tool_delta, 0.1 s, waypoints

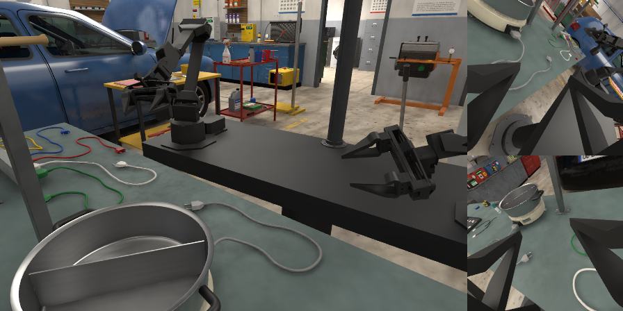R -240 200 726, -11 35 -93, -98 10 16, 66. L 220 253 495, -94 30 15, 3 -39 92, 66. Camera 419, 0 41 91, 100 1 0

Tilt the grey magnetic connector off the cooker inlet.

R500493514499494501500 L506495485500499501500
